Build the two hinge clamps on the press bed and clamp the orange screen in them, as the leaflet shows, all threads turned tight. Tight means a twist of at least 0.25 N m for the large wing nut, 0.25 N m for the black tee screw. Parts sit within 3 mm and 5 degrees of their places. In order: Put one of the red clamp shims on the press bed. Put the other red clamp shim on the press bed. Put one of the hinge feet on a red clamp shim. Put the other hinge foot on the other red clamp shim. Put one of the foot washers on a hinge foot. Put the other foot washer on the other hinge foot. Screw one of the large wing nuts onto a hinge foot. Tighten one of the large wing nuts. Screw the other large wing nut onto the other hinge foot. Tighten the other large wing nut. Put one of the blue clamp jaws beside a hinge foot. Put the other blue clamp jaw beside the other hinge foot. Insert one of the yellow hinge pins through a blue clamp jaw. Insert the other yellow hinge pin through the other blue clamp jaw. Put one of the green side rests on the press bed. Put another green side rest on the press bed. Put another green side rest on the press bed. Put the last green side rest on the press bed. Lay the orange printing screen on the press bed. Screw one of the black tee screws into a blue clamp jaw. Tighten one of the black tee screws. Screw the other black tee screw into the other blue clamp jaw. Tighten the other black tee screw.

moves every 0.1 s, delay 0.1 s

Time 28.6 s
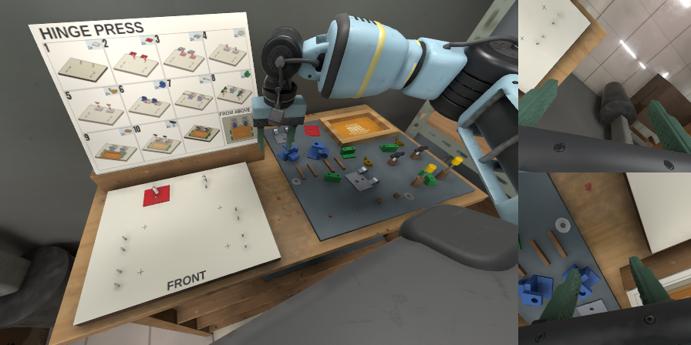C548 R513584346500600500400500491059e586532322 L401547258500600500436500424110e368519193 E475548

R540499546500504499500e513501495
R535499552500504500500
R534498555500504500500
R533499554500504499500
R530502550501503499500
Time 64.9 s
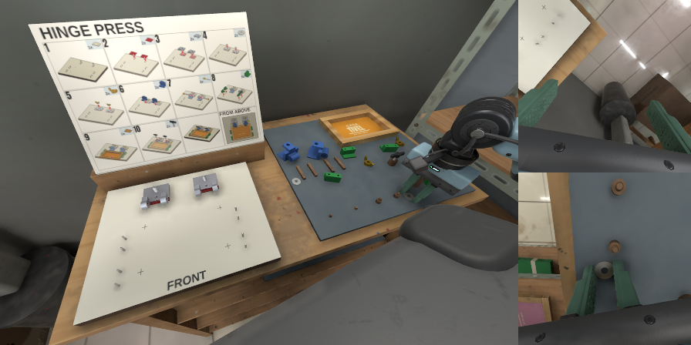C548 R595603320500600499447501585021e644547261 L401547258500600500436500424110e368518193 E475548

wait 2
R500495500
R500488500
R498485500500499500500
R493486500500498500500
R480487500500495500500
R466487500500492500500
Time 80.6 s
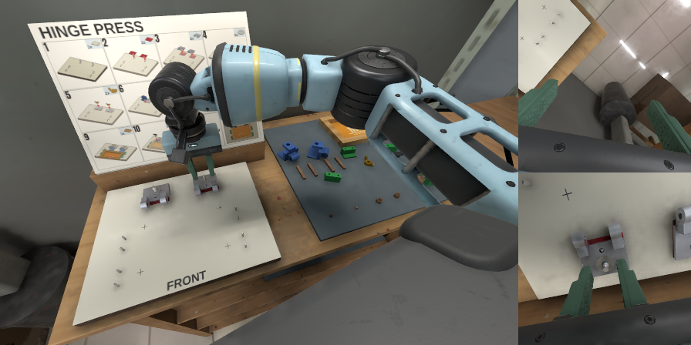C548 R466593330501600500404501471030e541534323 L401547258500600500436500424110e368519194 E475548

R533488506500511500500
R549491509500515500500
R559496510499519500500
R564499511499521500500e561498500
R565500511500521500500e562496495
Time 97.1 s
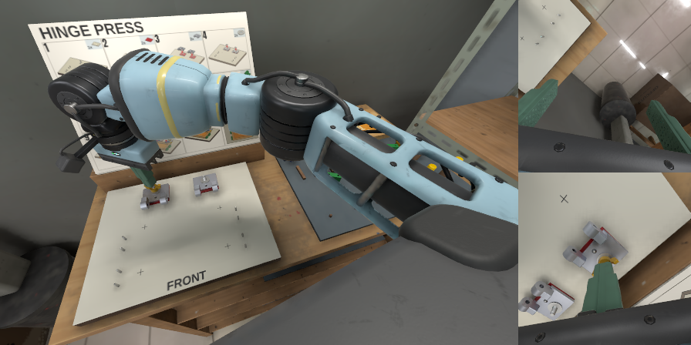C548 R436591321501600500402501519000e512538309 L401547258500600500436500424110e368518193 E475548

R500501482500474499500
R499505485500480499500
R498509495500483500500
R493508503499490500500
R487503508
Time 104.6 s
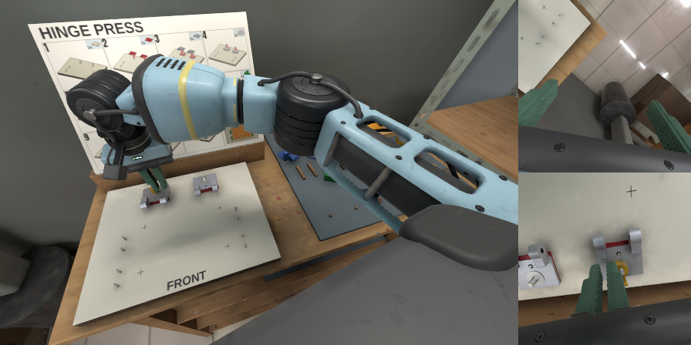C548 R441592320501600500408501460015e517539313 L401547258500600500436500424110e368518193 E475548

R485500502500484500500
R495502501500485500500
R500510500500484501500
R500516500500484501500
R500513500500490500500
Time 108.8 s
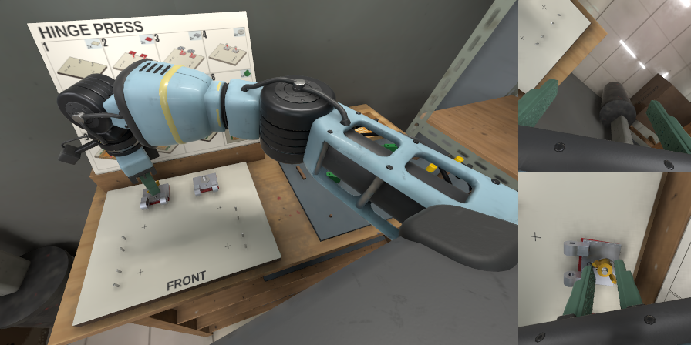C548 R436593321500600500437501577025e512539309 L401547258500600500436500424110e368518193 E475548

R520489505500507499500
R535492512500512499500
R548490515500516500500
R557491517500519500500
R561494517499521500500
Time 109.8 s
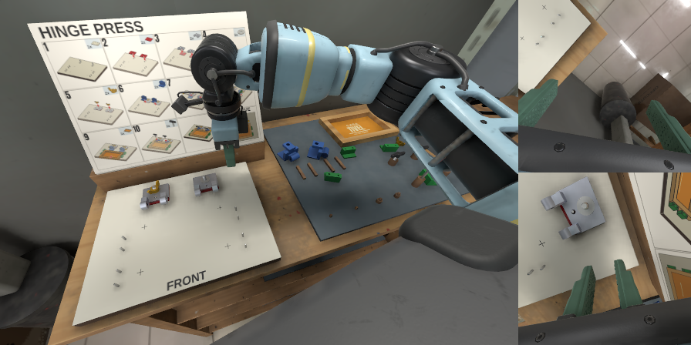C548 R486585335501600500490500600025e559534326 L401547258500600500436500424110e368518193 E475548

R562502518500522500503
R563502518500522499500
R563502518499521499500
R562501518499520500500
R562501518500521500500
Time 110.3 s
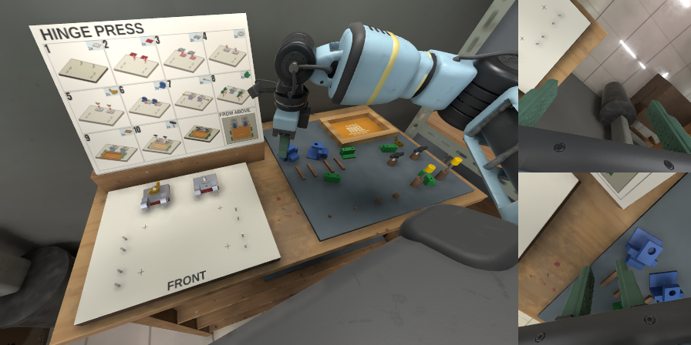C548 R520586345500600499530501595028e589536322 L401548258500600500435500424110e368518193 E475548

R561501518500521499500
R561501518500521499500e538500478
R561501518500521499500
R561501518500521500500
R562501518500521500500
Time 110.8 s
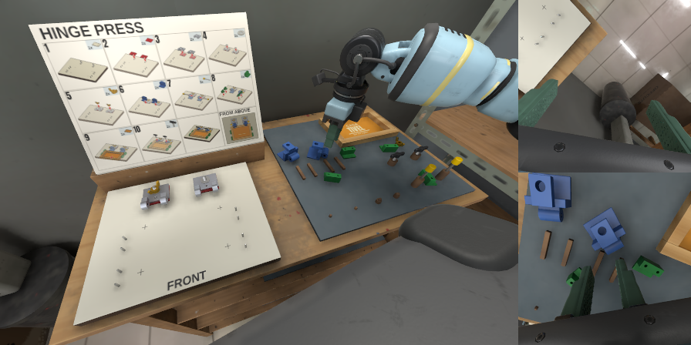C548 R553586354501600499565500576028e612538310 L401547258500600500436500424110e368518193 E475548

R562501518500521499500
R561502518500521499500
R560502517500520500500
R556503516500519500500
R551505515500517499500
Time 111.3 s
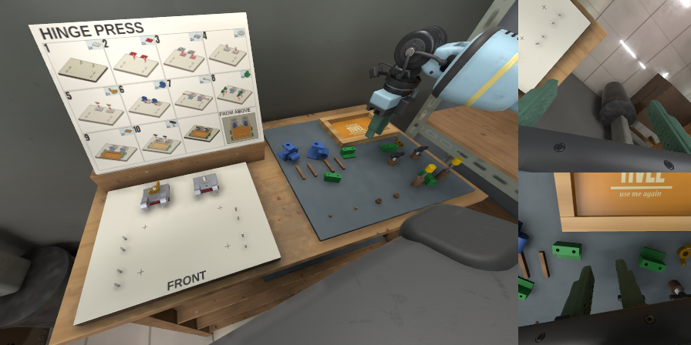C548 R586587363500600499589501546028e624540299 L401547258500600500436500424110e368518193 E475548

R544507513501515499500
R538508511501513499500
R535509510500512500500
R532509509500511500500
R524506507501508499500
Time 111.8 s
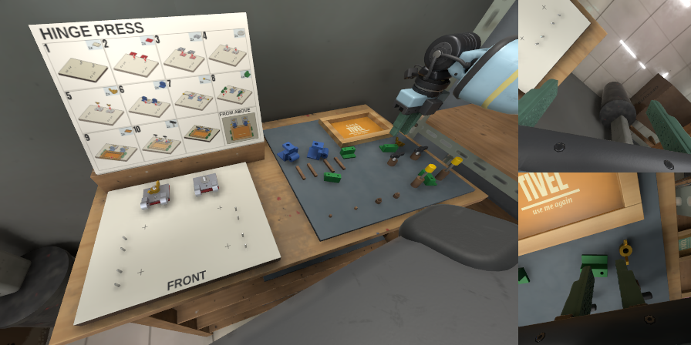C548 R608591370500600498598500522028e627541296 L401547258500600500436500424110e368518193 E475548

R515504505501505499500
R507502503
hold
R500500500500500500500
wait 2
R500504500
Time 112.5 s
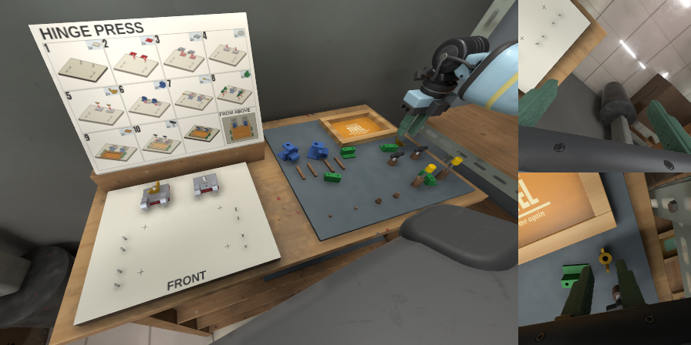C548 R613593371501600499599500515028e626542297 L401547258500600500436500424110e368518193 E475548

R500509500
R501513500
R501515500
R500515499e501499500
R500513500
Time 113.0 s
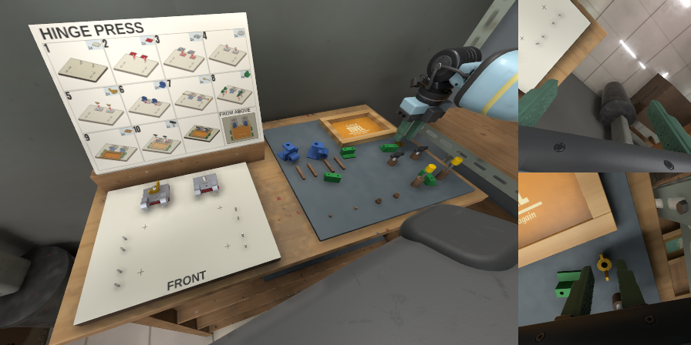C548 R614599371501600499599499515028e627543296 L401547258500600500436500424110e368518193 E475548

R500509500
R500507500
hold
hold
hold
R500500500500499500472
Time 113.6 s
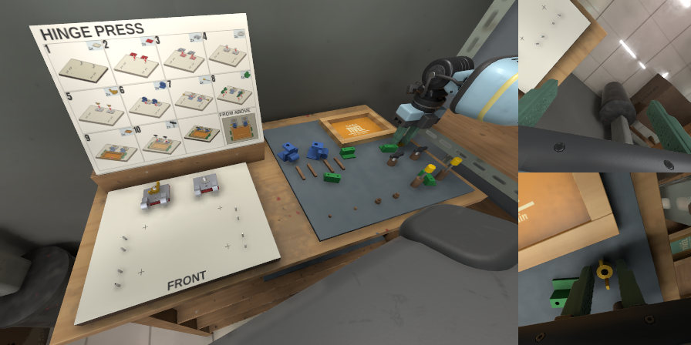C548 R614603371501600499599500515028e627543297 L401548258500600500436500424110e368518193 E475548

hold
hold
hold
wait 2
R500493500
R500486500
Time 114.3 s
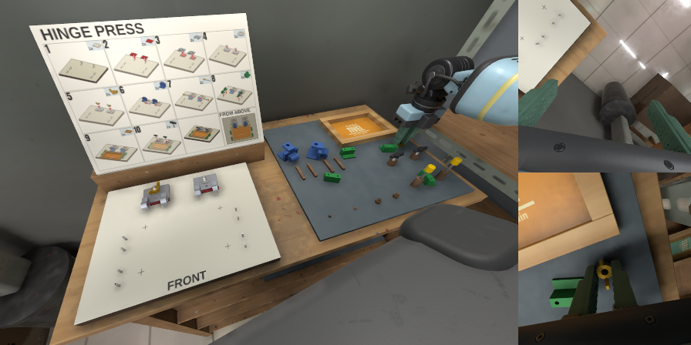C548 R614603371501600499599500516017e627543297 L401548258500600500436500424110e368518193 E475548

R500483500
R498485499500499500500
R489484497500494500500
R478482494500487500500
R462485489499478500500
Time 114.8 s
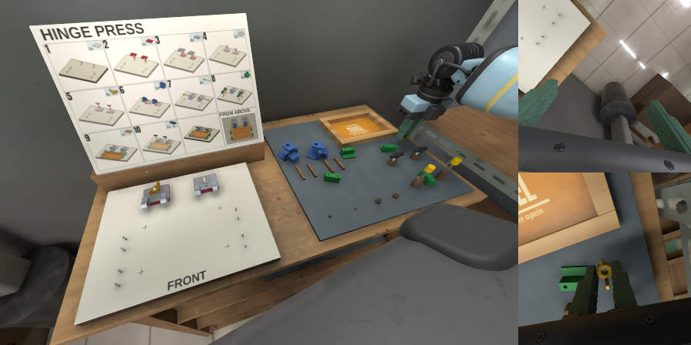C548 R612595371500600499598500520017e627542296 L401548258500600500436500424110e368518193 E475548

R450491486499471500500
R444496484500467500500
R442497483500466500500
R440497483499465500500e489496513
R440497483499465500500e485495516
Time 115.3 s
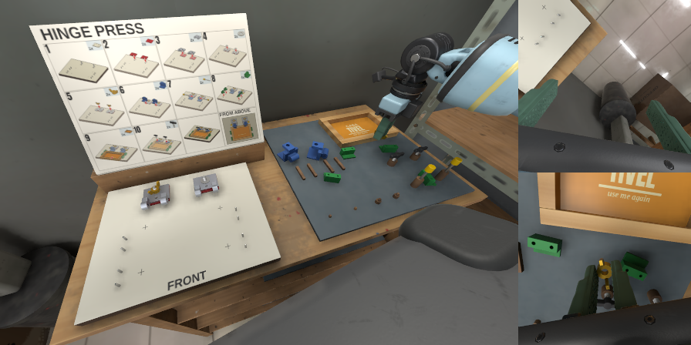C548 R586590364501600500575499566017e625541298 L401548258500600500436500424110e368518193 E475548

R441496483500465501500e482495518
R440497483499465501500e478495520
R440497483499465501500
R440497483500465500500
R441497483500466500500
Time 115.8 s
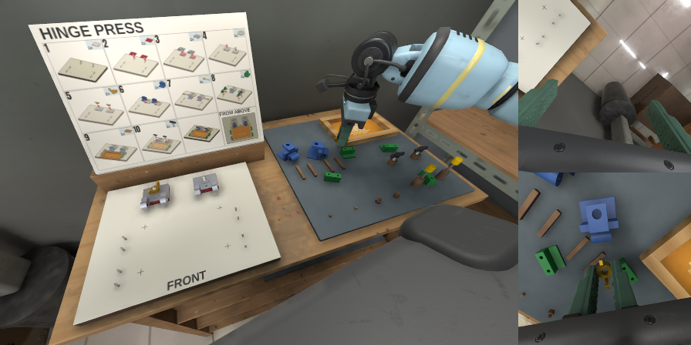C548 R554588355501600499518501598017e614538309 L401547258500600500436500424110e368518193 E475548

R441496483500466501500
R442497483499465501500e460493521
R441497484500465500500
R440496484500466500500
R442497483500466500500
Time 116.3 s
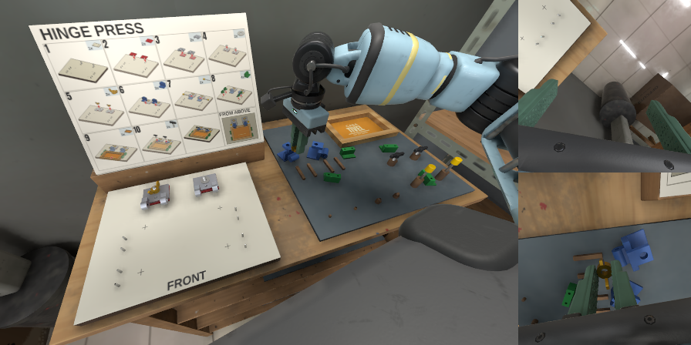C548 R522586346501600500454501589017e593536320 L401548258500600500436500424110e368518193 E475548

R441497483500465501500
R441497483500465501500e449495508
R441496483500465501500
R442496484500466500500
R443499483500467500500
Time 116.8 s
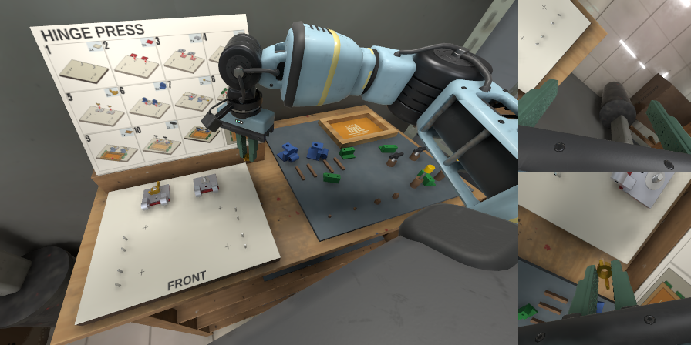C548 R490585337501600500410501543017e565535326 L401548258500600500436500424110e368518193 E475548

R446501484500469501500
R459508488500476501500
R473514493500484500500
R487515497500492500500
R496512499500497501500
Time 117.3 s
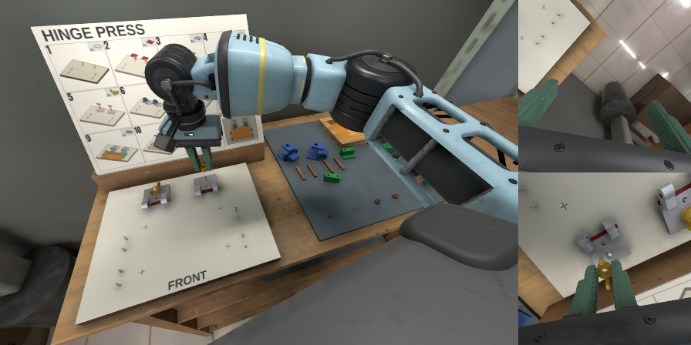C548 R466588330502600499400501495017e541537324 L401548258500600500436500424110e368519193 E475548

R500508500
hold
hold
hold
R501500500
R501502500
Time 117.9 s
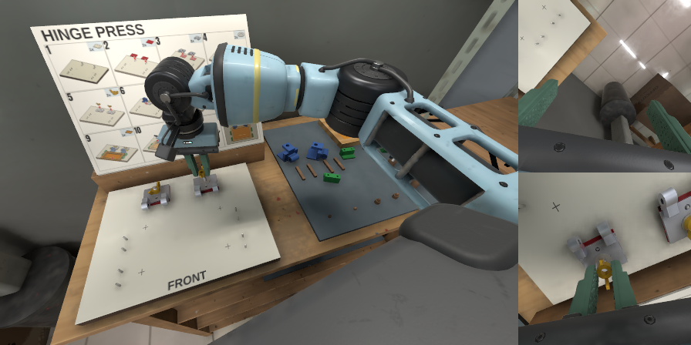C548 R465592330501600499400501493017e541539324 L401548258500600500436500424110e368519193 E475548

R500504500500499500500
R500505500
R500504500
R500504500
R500504500
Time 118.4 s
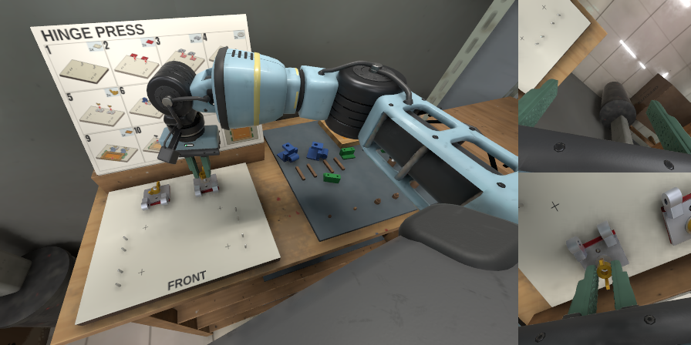C548 R465593330501600499400501492017e541540324 L401548258500600500436500424110e368519193 E475548

R500505500
R500505500
R500505500
R500504500
R500504500
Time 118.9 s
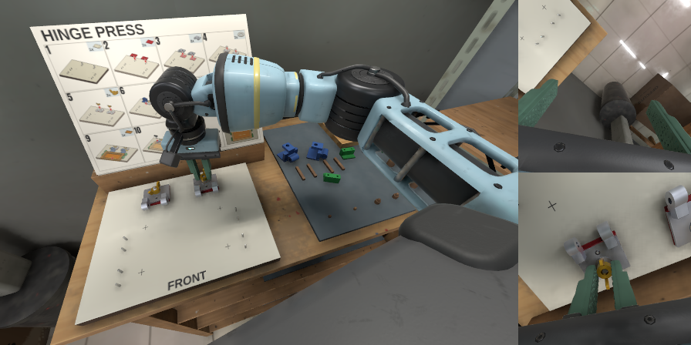C548 R465596330501600499400501492017e541541324 L401548258500600500436500424110e368519193 E475548

R500500500
hold
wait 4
R500500499500519500500
R500500499500539500500
R500500499500546500500
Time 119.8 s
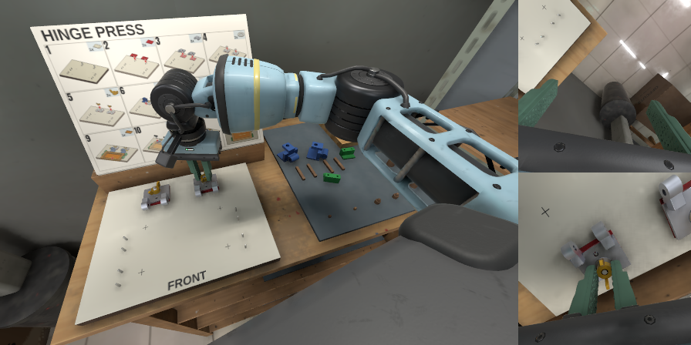C548 R465596330501600500401501511017e541541324 L401548258500600500436500424110e368519193 E475548

R500500499500546500500
R500500499500547500500
R500500499500547500500
R500500499500547500500
R500500499500547500500
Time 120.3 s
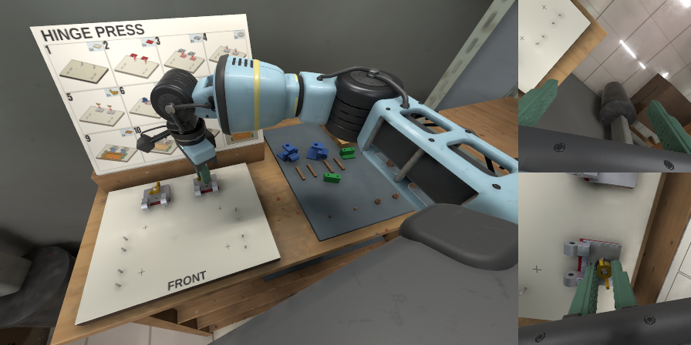C548 R465596330501600500444501583017e541542324 L401548258500600500436500424110e368519193 E475548

R500500499500547500500
R500500499500543500510
R500500499500528500507
hold
hold
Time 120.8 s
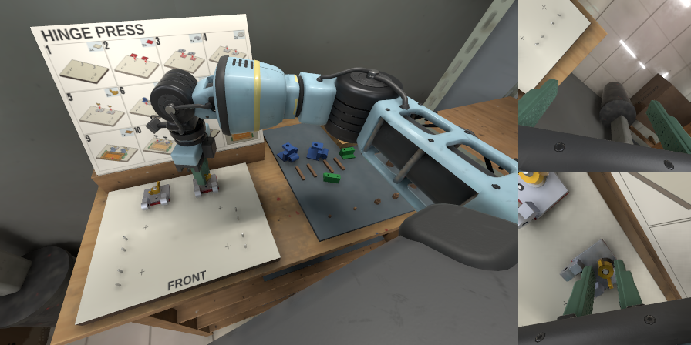C548 R465596330501600500509500600024e541542324 L401548258500600500436500424110e368519193 E475548

R500498500500499500500
R500491500500492500500e500491500
R500484500500483500475
R500487500500468500500
R500495500500456500500
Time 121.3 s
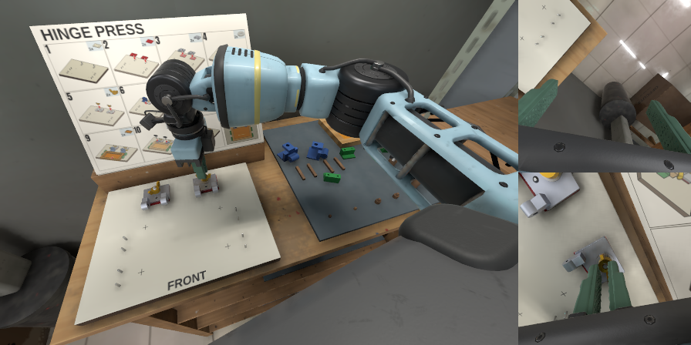C548 R465592330500600500491500600003e541539324 L401548258500600500436500424110e368518193 E475548

R500500500500450500500
R500501500500449500500
R500500500500448500500
R500500500500448500500
R500500500500448500500
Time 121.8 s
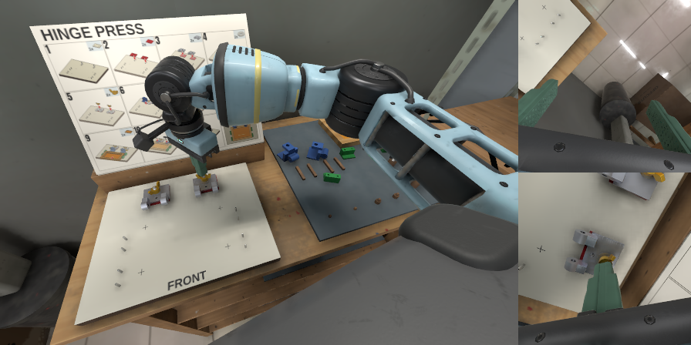C548 R465591330500600500414501552000e541539324 L401548258500600500436500424110e368518193 E475548

R500500498500451500500
R500500489500463500500
R500501482500474500500
R499506486500480500500
R498511495500483500500
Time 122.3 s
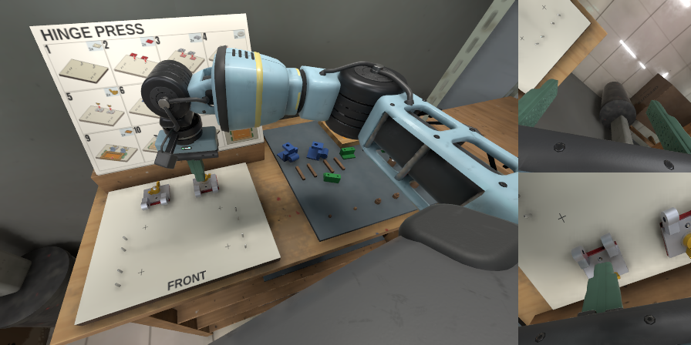C548 R465592325500600500401500484000e541540324 L401548258500600500436500424110e368518193 E475548

R493509503500489500500
R487503508
R487500512
R492500516
R499500519
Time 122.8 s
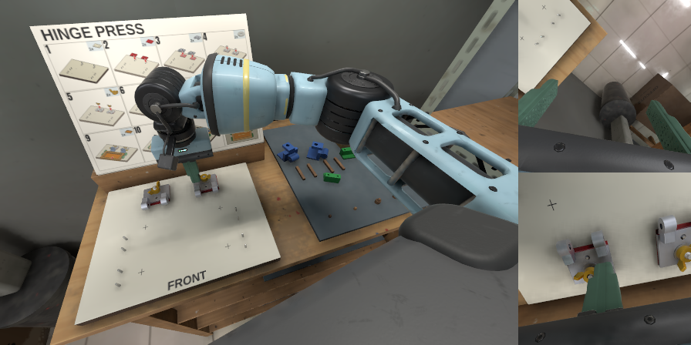C548 R460595328501600500404501471000e537542323 L401548258500600500436500424110e368518193 E475548

R506500519
R512500515
R517500509
R520500503e520496505
R522501498
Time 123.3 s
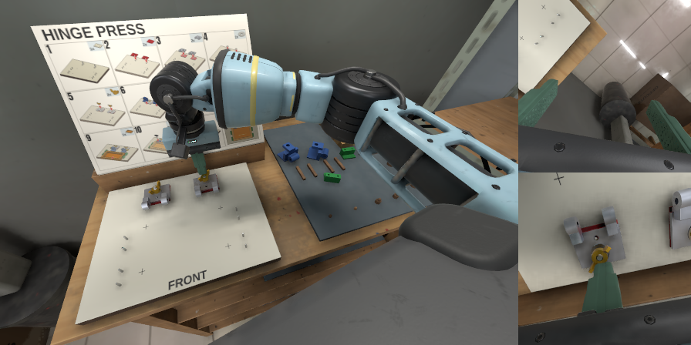C548 R465595334500600499404499471000e540542324 L401548258500600500436500424110e369519194 E475548

R516500488500500499500
R510501483
R504500487
hold
hold
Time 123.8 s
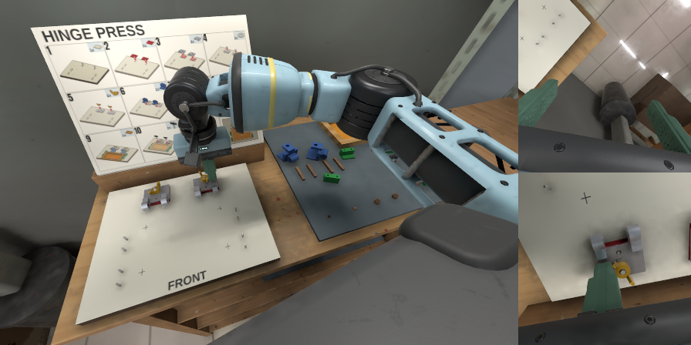C548 R470595330501600500404501471000e547542325 L401549259500600500436500424110e368519193 E475548

hold
R495500493
R491500486
R486500486
R483500492
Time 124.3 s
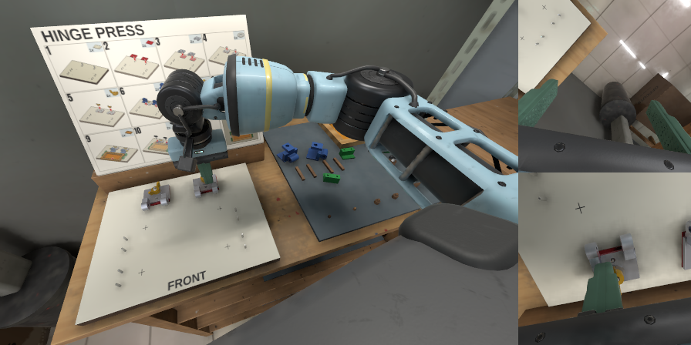C548 R468595326501600500404501471000e545542325 L401549259500600500436500424110e368519193 E475548

R480500498
R481500505
R486500513
R492500518
R500500520
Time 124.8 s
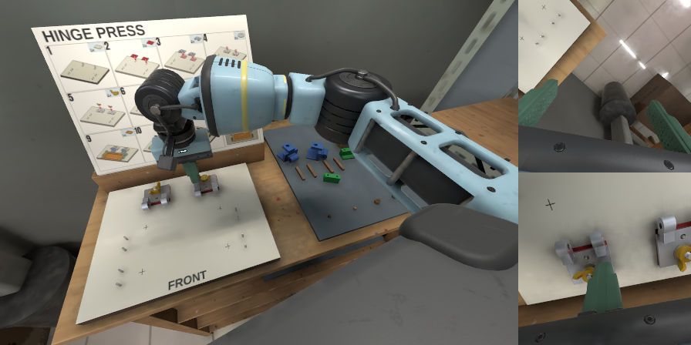C548 R460595328501600499404501471000e536542323 L401549259500600500436500424110e368519193 E475548

R507500518
R514500514
R518500508
R520500502
R520501496
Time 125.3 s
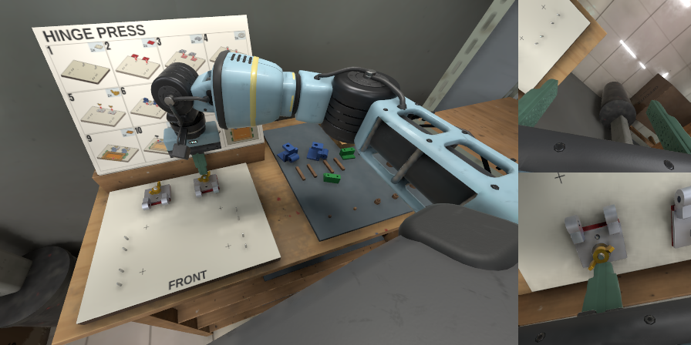C548 R465595335500600500404500471000e540542324 L401549259500600500436500424110e368519194 E475548

R514501488
R508500482
R500500479
R493500481
R487500486
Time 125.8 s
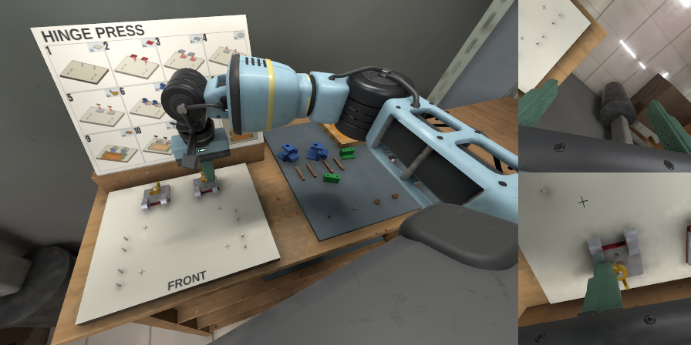C548 R469596328501600500404501471000e546542325 L401549259500600500436500424110e368519193 E475548

R483500492
R480500498
R480500506
R486501513
R492501518
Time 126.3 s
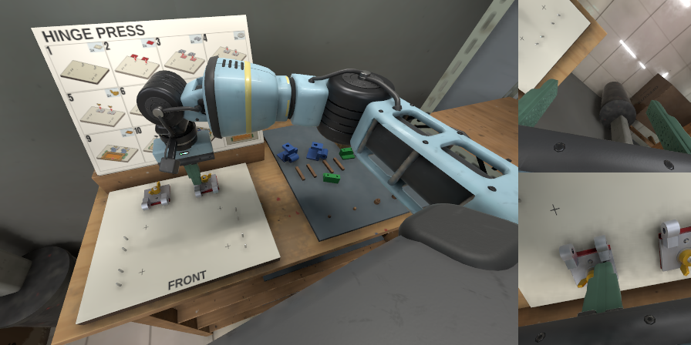C548 R461596327501600500404501471000e537542323 L401549259500600500436500424110e368519193 E475548

R500500520
R507500519
R514500514
R518500508
R520500502
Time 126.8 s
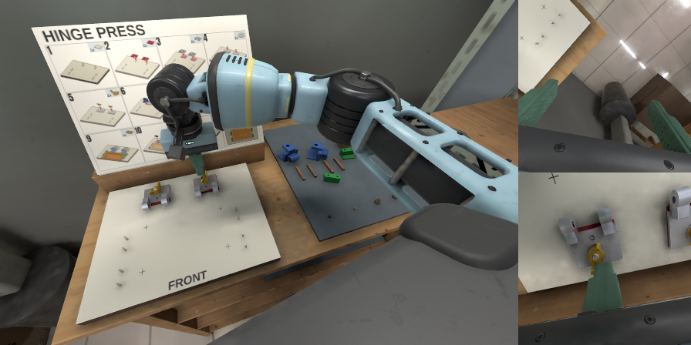C548 R463596334500600499404500471000e538542323 L401549259500600500436500424110e368519193 E475548

R520501494
R514501486
R508500482
R499500480
R492500481
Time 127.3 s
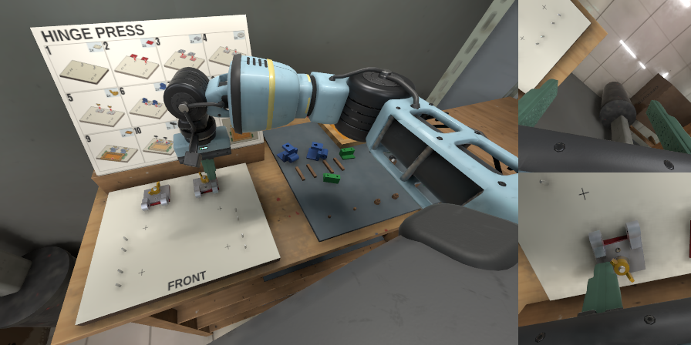C548 R470596329501600500404501471000e546542325 L401549259500600500436500424110e368519193 E475548

R486500486
R482500492
R480500499
R481500507
R487501514
